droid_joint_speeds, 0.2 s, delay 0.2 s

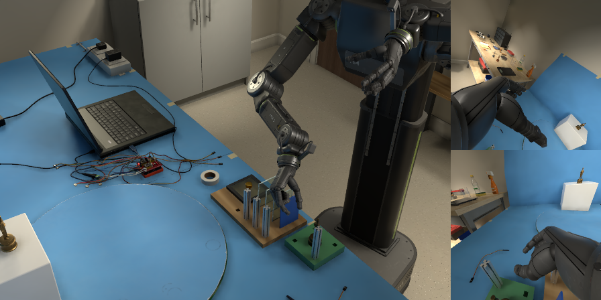R joints 39 20 -61 91 10 -49 100, 576 43 156, 19 68 -71, 96 -28 -1, 16, tips 13 19 104, 13 59 105, 6 37 62, -8 34 56, -18 33 50. L joints -38 128 66 135 55 -72 172, 502 130 572, 71 -61 -36, -61 -78 12, 81, tips 13 10 103, 18 -89 104, 3 -89 105, -11 -90 102, -24 -88 86. Torso joints 783. Base. Camera 1505 604 1142, -61 -53 -59, -65 76 0

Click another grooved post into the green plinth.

[-0.03, 0.50, 0.04, 0.16, 0.27, 0.19, -0.09, 0.81, 0.000, 0.000, 0.000, 0.000, 0.000, 0.000, 0.000, 0.000, 0.000, 0.000, 0.000, 0.000, 0.000, 0.000, 0.000, 0.00, 0.00, 0.00, 0.00, 0.00, 0.00, 0.00, 0.00, 0.000, 0.000, 0.000, 0.000, 0.000, 0.000, 0.000, 0.000, 0.000, 0.000, 0.000, 0.000, 0.000, 0.000, 0.000, -0.001, 0.000, 0.000, 0.00]
